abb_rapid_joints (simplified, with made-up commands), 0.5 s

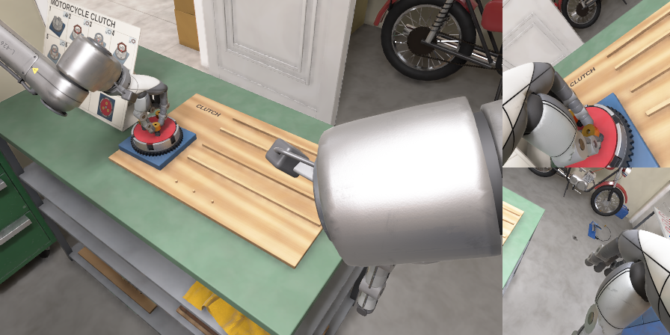R joints 81 93 -57 115 -93 75 -135, 535 -318 304, 0 0 -100, 100 0 0, 104, tips 9 -10 133, 25 112 135, 7 113 135, -11 113 131. L joints 78 80 -96 135 40 -71 104, 571 300 93, -1 1 -100, -96 -29 1, 6, tips 16 -34 133, 17 -63 135, 7 -48 72, -11 -45 63. Torso joints 586. Camera 283 -391 659, 45 55 -71, 76 -65 -2
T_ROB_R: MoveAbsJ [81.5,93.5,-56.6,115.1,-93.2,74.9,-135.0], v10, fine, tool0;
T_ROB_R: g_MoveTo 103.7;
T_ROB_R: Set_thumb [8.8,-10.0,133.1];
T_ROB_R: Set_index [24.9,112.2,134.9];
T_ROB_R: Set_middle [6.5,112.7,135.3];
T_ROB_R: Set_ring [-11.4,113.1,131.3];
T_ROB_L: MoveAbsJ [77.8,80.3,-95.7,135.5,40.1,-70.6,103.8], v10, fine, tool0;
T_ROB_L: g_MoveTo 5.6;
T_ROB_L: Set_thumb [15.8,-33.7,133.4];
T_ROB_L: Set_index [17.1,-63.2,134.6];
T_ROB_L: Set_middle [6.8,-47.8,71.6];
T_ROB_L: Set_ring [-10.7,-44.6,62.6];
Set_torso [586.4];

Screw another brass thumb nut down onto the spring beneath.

T_ROB_R: MoveAbsJ [81.6,93.3,-56.6,115.0,-93.3,75.1,-135.0], v10, fine, tool0;
T_ROB_L: MoveAbsJ [85.6,88.2,-104.8,127.9,64.0,-28.3,35.5], v80, fine, tool0;
T_ROB_L: g_MoveTo 0.0;
T_ROB_L: Set_thumb [16.5,-49.0,129.0];
T_ROB_L: Set_index [19.2,-49.0,128.6];
T_ROB_L: Set_middle [6.8,-48.8,67.8];
T_ROB_L: Set_ring [-10.7,-45.4,60.6];
